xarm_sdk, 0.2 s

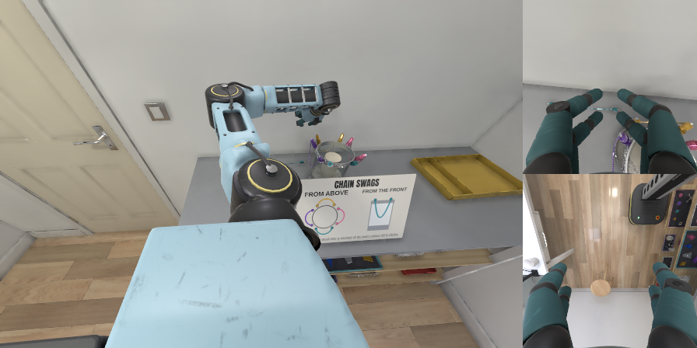R 329 -486 514, 0 0 -100, 0 100 0, 112, tips 19 -66 131, 19 66 131, -19 66 131, -19 -66 131. L 293 745 293, 1 69 -72, 100 6 7, 19, tips 19 17 131, 19 -18 131, -19 -18 131, -19 17 131. Base. Head 86 46. Camera 57 81 669, 5 69 -72, 100 -7 0
right.set_servo_cartesian([328.7, -486.1, 513.7, 180.0, -0.1, 180.0])
right.set_gripper_position(850)
right.move_thumb(18.6, -65.8, 131.2)
right.move_index(18.6, 65.7, 131.2)
right.move_middle(-18.6, 65.7, 131.2)
right.move_ring(-18.6, -65.7, 131.2)
left.set_servo_cartesian([293.1, 744.6, 293.3, 174.4, -43.7, 97.2])
left.set_gripper_position(143)
left.move_thumb(18.6, 17.4, 130.8)
left.move_index(18.6, -17.6, 131.0)
left.move_middle(-18.6, -17.6, 131.2)
left.move_ring(-18.6, 17.4, 131.3)
base.move(0.0, 0.0, 0.0)
head.move(85.9, 46.2)

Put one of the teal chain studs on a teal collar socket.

right.set_servo_cartesian([328.5, -486.1, 513.6, 180.0, -0.1, 180.0])
left.set_servo_cartesian([297.2, 762.0, 292.5, 175.1, -39.8, 81.5])
left.set_gripper_position(145)
left.move_middle(-18.6, -17.9, 131.3)
left.move_ring(-18.6, 17.9, 130.8)
base.move(-0.1, -0.1, 0.0)
head.move(85.8, 46.2)
